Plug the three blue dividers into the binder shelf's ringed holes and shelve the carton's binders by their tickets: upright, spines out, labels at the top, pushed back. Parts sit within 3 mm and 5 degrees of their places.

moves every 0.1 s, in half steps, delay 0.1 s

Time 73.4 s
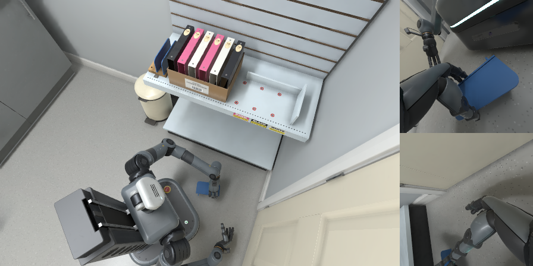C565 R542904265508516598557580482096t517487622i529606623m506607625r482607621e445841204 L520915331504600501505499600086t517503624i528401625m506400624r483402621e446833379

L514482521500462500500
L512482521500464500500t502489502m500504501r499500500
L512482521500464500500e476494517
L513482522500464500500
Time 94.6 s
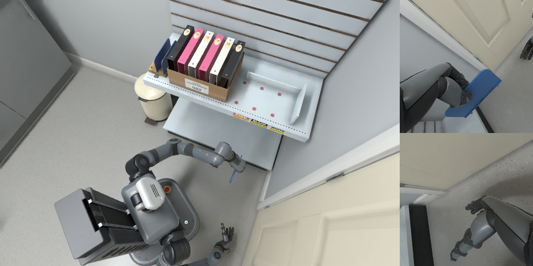C565 R542903265508516598557580482096t517487622i529606623m506607625r482607621e445841204 L552823343509598515416500554000t517461623i524446624m506448624r487450620e459825377

R500474500e500474500 L500476500e500474500
R500468500e500466500 L500468500e498468499
R500462500e500460500 L500462500e498462499
R500458500e500458500 L500456500e500458500
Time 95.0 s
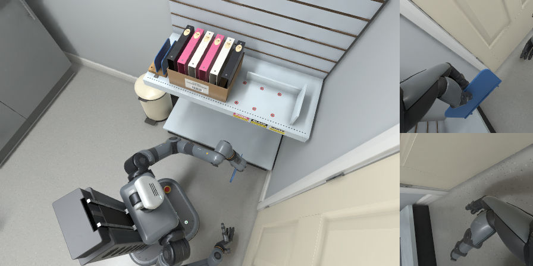C565 R542898265508516598557580482096t517487622i529606623m506607625r482607621e445835203 L552818343509598515416500554000t517461623i524446624m506448624r487450620e459819377

R500452500e499456497 L500450500e502454501
R500448500e497454496 L500446500e504454502
R498450499e497456496 L499450502e502456501
R500456500e498458499 L500456500e500458500
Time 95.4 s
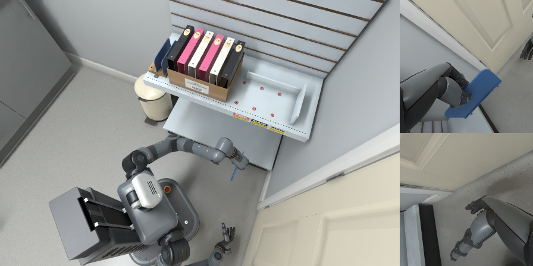C565 R542888265508517598557580482096t517487622i529606623m506607625r482607621e445826203 L552807343509598515416500554000t517461623i524446624m506448624r487450620e459810377

R500460500e502460501 L500460500e498460499
R500460500e502458501 L500460500e498458499
R500456500e500456500 L500456500e500456500
R500454500e500456500 L500454500e500456500
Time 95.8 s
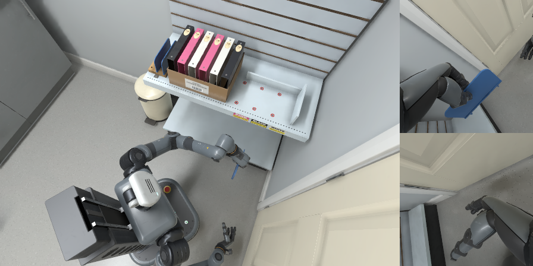C565 R542878265508517598557580482096t517487622i529606623m506607625r482607621e445816203 L552798343509598515416500554000t517461623i524446624m506448624r487450620e459801377

R500454500e500456500 L500454500e500456500
R500458500e500458500 L500458500e499458502
R500462500e502460501 L500460500e499460502
R500458500e500460500 L500458500e500458500
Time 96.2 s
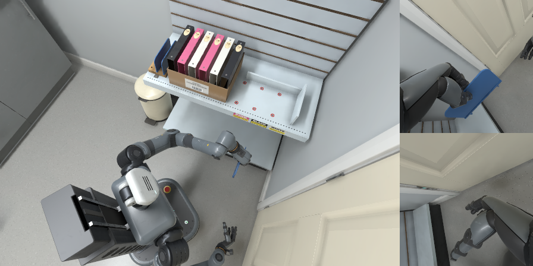C565 R542869265508517598557580482096t517487622i529606623m506607625r482607621e445807203 L552789343509598515416500554000t517461623i524446624m506448624r487450620e459791377

R500458500e500458500 L498456499e500458500
R500460500e500458500 L498458499e500458500
R500460500e502460501 L500460500i498519491m500513492r500502499e498460499
R500456500e500458500 L500458500e500458500
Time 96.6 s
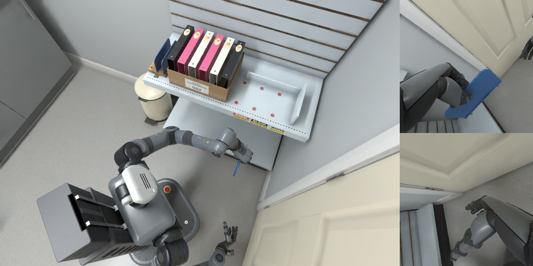C565 R542860265508517598557580482096t517487622i529606623m506607625r482607621e445798203 L552780343509598515416500554000t517461623i524446624m506448624r487450620e459782377

R500456500e500458500 L500456500e500458500
R500458500e500458500 L500458500e500458500
R500460500e500460500 L500460500e500460500
R499460502e500460500 L500460500e500460500
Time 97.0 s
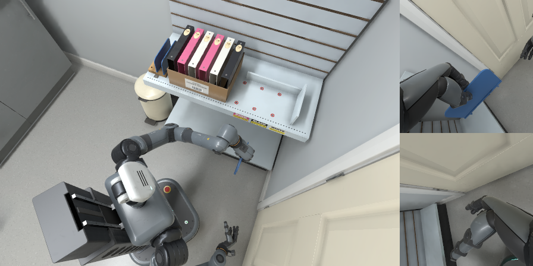C565 R542851265508517598557580482096t517487622i529606623m506607625r482607621e445789203 L552771343509598515416500554000t517461623i524446624m506449624r487450620e459773377

R500460500e500460500 L500460500e500460500
R500462500e499460502 L500460500e500460500
R500458500e500460500 L500456500e500458500
R500458500e500458500 L500458500e500458500
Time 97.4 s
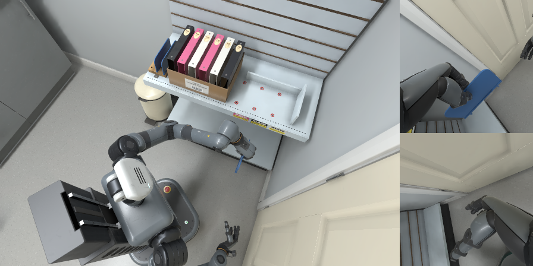C565 R542842265508517598557580482096t517487622i529606623m506607625r482607621e445780203 L552762343509598515416500554000t517461623i524446624m506449624r487450620e459765377

R500456500e500458500 L500456500e500458500
R500460500e500460500 L500460500e500460500
R500460500e500460500 L500458500e500460500
R500458500e500458500 L500458500e500458500
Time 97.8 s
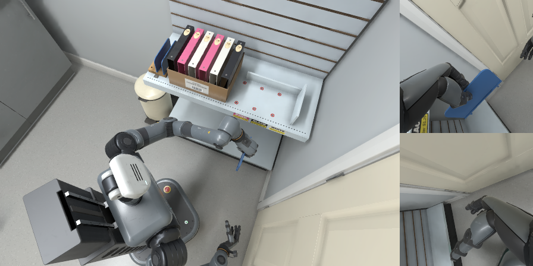C565 R542833265508517598557580482096t517487622i529606623m506607625r482607621e445772203 L552753343509598515416500554000t517461623i524446624m506449624r487450620e460756377

R500458500e500458500 L500458500e500458500
R500460500e500458500 L498460499e500460500
R500460500e500458500 L498458499e500460500
R500458500e500458500 L500456500e500458500
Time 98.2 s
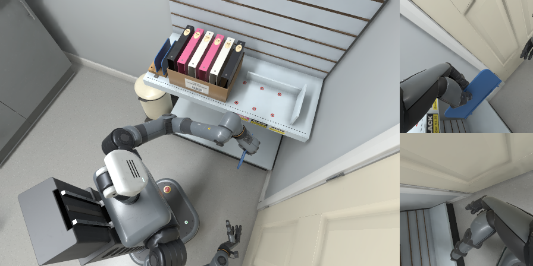C565 R542824265508517598557580482096t517487622i529606623m506607625r482607621e445763203 L552745343509598515416500554000t517461623i524446624m506449624r487450620e459747377

R500458500e499458502 L500458500e500458500
R500456500e500458500 L500456500e500458500
R500458500e500458500 L500458500e499458502
R498458499e500458500 L500458500e499458502
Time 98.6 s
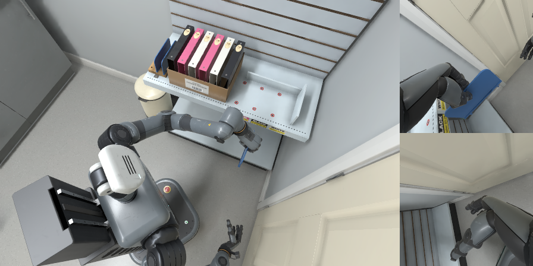C565 R542815265508517598557580482096t517487622i529606623m506607625r482607621e445754203 L552735343509598515416500554000t517461623i524446624m506449624r487450620e459738377

R500462500e499460502 L500462500e498460499
R500466500e501462503 L500464500e496462498
R500472500e502466505 L500472500e496466500
R499478502e501474503 L500478500e496474500
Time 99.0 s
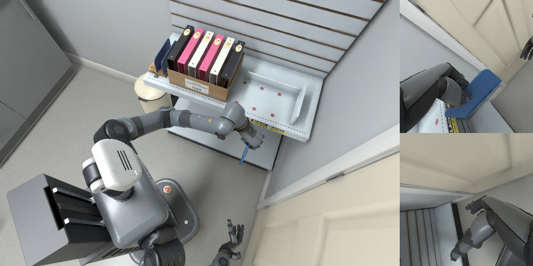C565 R542807265508517598557580482096t517487622i529606623m506607625r482607621e445745203 L552727343509598515416500554000t517461623i524446624m506449624r487450620e459729377

R500486500e500484500 L499486502e498486499
R500492500e500494500 L500492500e500494500
hold
hold
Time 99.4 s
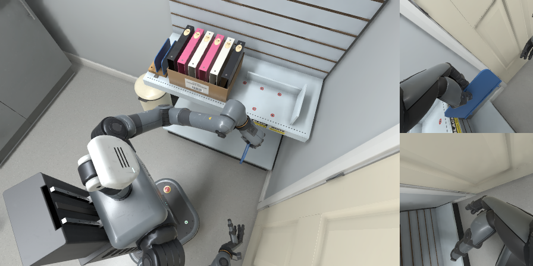C565 R542804265508517598557580482096t517487622i529606623m506607625r482607621e445741204 L552724343509598515416500554000t517461623i524446624m506449624r487450620e459726377

hold
R500494500 L498492499
R500482500e500482500 L498480499e500482500
R498464499e500464500 L500464500e500464500
R498452499e499454497 L500450500e502454501
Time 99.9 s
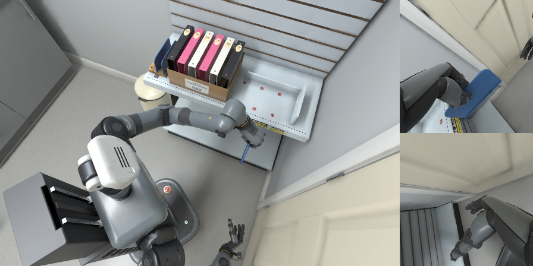C565 R542802265508516598557580482096t517487622i529606623m506607625r482607621e445740203 L552722343509598515416500554000t517461623i524446624m506449624r487450620e459724377

R500448500e498454495 L500448500e504454502
R500452500e499456497 L500452500e502456501
R500458500e500458500 L500458500e500458500
R500460500e500460500 L500458500e500460500
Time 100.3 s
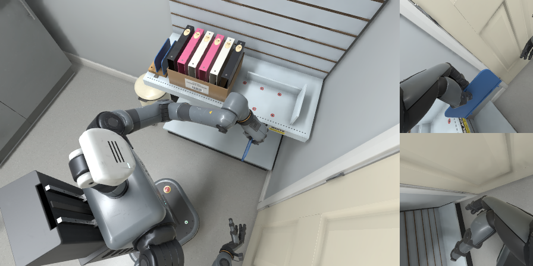C565 R542792265508517598557580482096t517487622i529606623m506607625r482607621e445730203 L552712343509598515416500554000t517461623i524446624m506449624r487450620e460714377

R500460500e502462501 L500460500e498462499
R500470500e502464505 L500470500e494466499
Re504480506 Le494482499
hold
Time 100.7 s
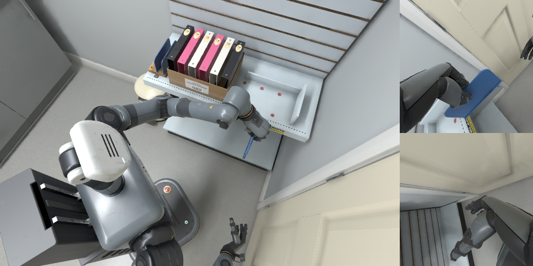C565 R542784265508517598557580482096t517487622i529606623m506607625r482607621e445722203 L552704343509598515416500554000t517461623i524446624m506449624r487450620e459706377

hold
hold
hold
Lt504469484i498519490m500514492r500501500 B501500502
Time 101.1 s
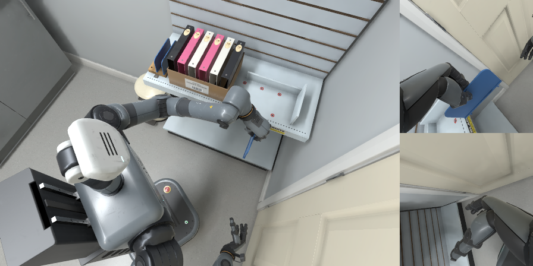C565 R542784265508516598557580482096t517487622i529606623m506607625r482607621e445721204 L552704343509598515416500554000t517461623i524446624m506449624r487450620e459705377

B506500513
B513500531
Lr500503499 B520501545
R502500505 L501502507 B523501546
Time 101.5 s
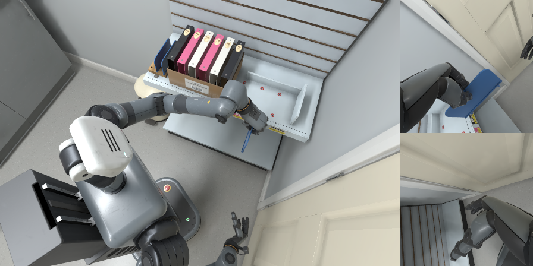C565 R546784275501516599558580486096t517487622i529606623m506607625r482607621e451721206 L550704353508598516412500548000t517461623i524447624m506449624r487449620e456705379

B521500537
B513500521
R498498495
L497496492
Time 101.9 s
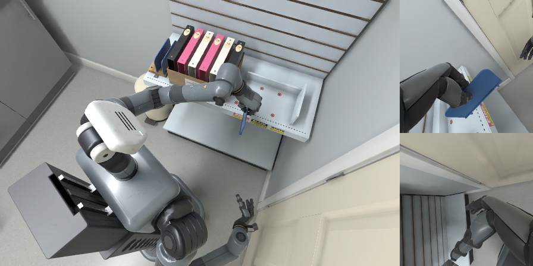C565 R552784292491517598559580492096t517487622i529606623m506607625r482607621e466721214 L547704371506599516408500538000t517461623i524447624m506449624r487450620e449705387

L498496495
hold
hold
R500500500
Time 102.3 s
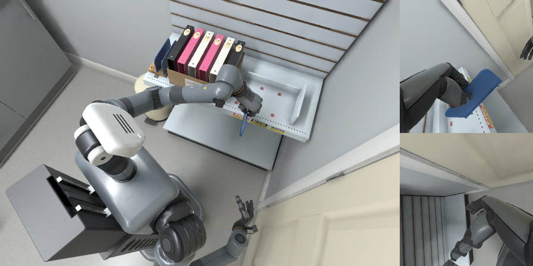C565 R551784291492517598559580492096t517487622i529606623m506607625r482607621e466721214 L548704369507598516408500539000t517461623i524447624m506449624r487450620e450705387

hold
hold
hold
hold
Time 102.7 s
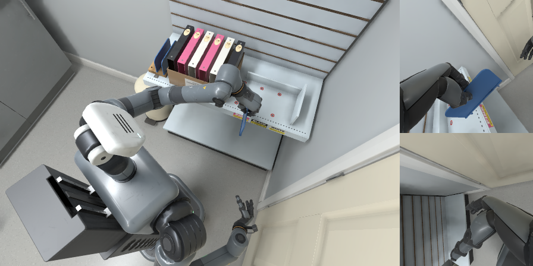C565 R551784291491516598559580492096t517487622i529606623m506607625r482607621e466721214 L547704369507598516408500538000t517461623i524447624m506449624r487450620e450705387

L504500520500502500500
L508498542501504503500
L511498566502506505500
L512500582502508505500
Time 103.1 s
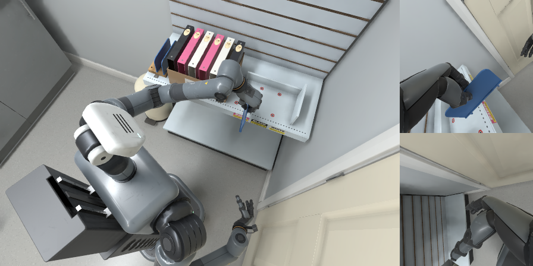C565 R551784291491516598559580492096t517487622i529606623m506607625r482607621e466721214 L548704375505598516408498540000t517461623i524447624m506449624r487450620e450704388

L513500589500508504500
L515498590502508505500
L516498589502508505500
L514498588503508504500
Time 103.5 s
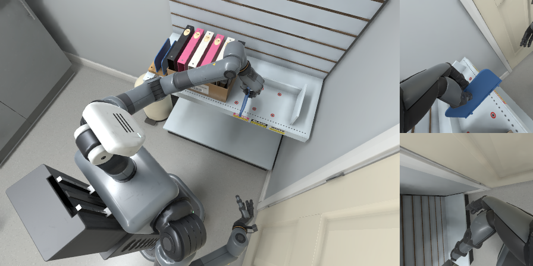C565 R551784291491517598559580492096t517487622i529606623m506607625r482607621e466721214 L551704395502598517411494546000t517461623i524447624m506449624r487450620e452697392

L514502588503506504500
L512506582502506505500
L510520556
L506530528502502501500
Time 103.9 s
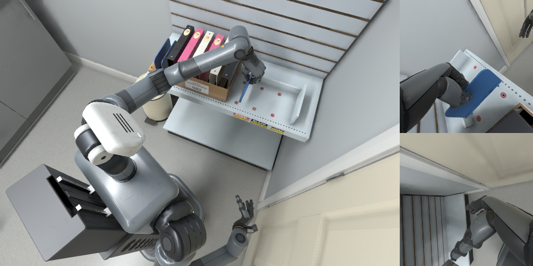C565 R551784291491517598559580492096t517487622i529606623m506607625r482607621e466721214 L554705412499598518414490550000t517461623i524447624m506449624r487450620e456688394

L500526509
L499514502
hold
hold
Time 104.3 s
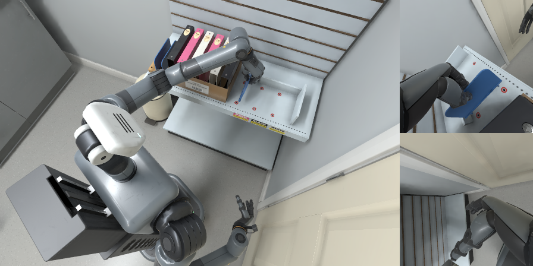C565 R551784291491516598559580492096t517487622i529606623m506607625r482607621e466721214 L555710415499598518414490551000t517461623i524447624m506449624r487450620e457688394

hold
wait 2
L492504503499502497500
L484510505497502492500
L477514511496500487500
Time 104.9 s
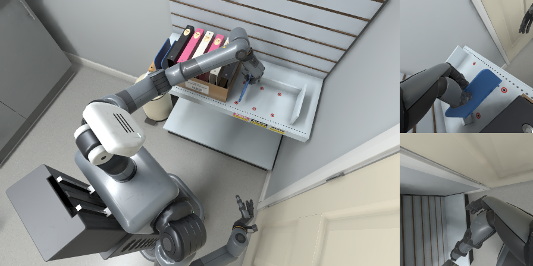C565 R551784291491516598559580492096t517487622i529606623m506607625r482607621e466721214 L554710415500598518415490551000t517461623i524447624m506449624r487450620e456689394

L472518511495500484500
L479520507496500487500
L489520504496502494500
L497516501
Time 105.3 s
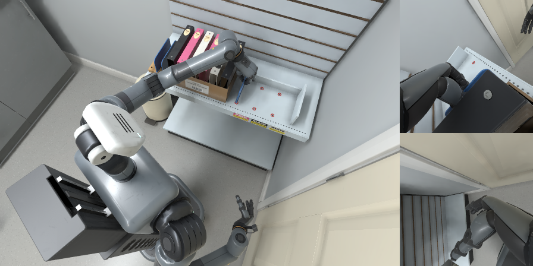C565 R551784291491517598559580492096t517487622i529606623m506607625r482607621e466721214 L550714417510598515414501551000t517461623i524447624m506449624r487450620e448696395

L500512500
L500512500501498503500
L500512500
L500508500501500503500
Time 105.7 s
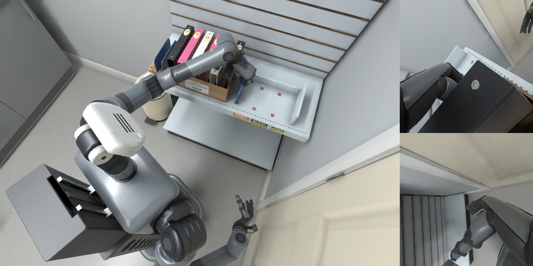C565 R551784291491516598559580492096t517487622i529606623m506607625r482607621e466721214 L549717417510598514414501552000t517461623i524446624m506449624r487450620e447697395

L500508500
hold
hold
L498516499504498506500
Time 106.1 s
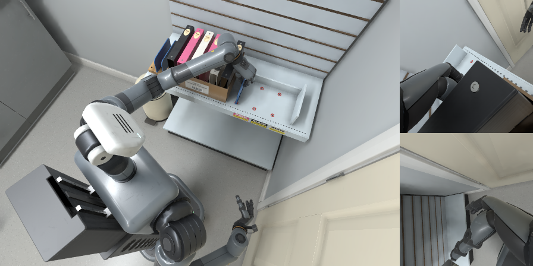C565 R551784291491516598559580492096t517487622i529606623m506607625r482607621e466721214 L550717417509598515414500552000t517461623i524447624m506449624r487450620e447697394

L498526499506498510500
L500532500505498512500
L499538502504498511500
L496540503
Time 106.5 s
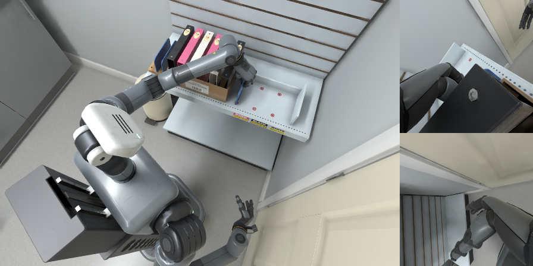C565 R551784291491516598559580492096t517487622i529606623m506607625r482607621e466721214 L550719416505598518414495551000t517462623i524447624m506449624r487450620e449696394

L496536503500500504500i499517491r500503499
Lt505467483m500510495
hold
L496520503
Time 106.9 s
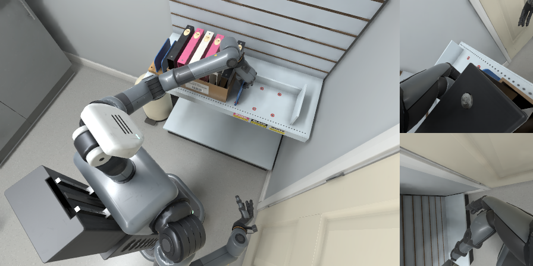C565 R551784291491516598559580492096t517487622i529606623m506607625r482607621e466721214 L550721416504598520414493550000t517462623i524447623m506449624r487451620e449696394

L496512503
L499506502
L499502502
L499500502r500504498
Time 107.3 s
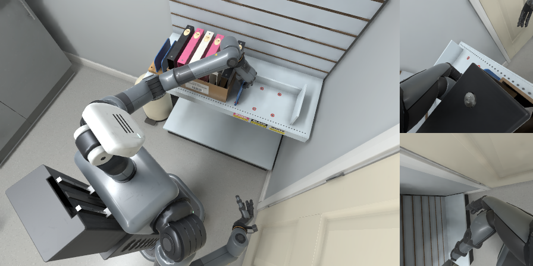C565 R551784291491516598559580492096t517487622i529606623m506607625r482607621e466721214 L550720416502598519414492550000t517462623i524446623m506449624r487451620e449696394

L499498502
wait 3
L500502500t503474489i499514494m500508496r500503499
L500504500t501491497i500505498m500503499r500501500
L500506500t500501500i500499500m500499500r500499500
Lt500501500i500499500m500499500r500499500
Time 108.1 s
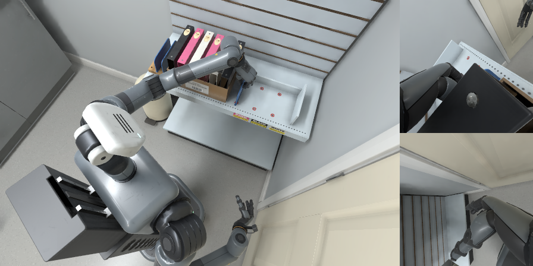C565 R551784291491516598559580492096t517487622i529606623m506607625r482607621e466721214 L550720416502598519414492550000t517462623i524446624m506448625r487451621e449696394

L500504500t500501500i500498500m500498500r500498500
L500500500t500502500i500498500m500497500r500497500
L500482500t500505500i501494500m500492500r499492500
L500460500501500498500t500506500i501493501m500491500r499492500
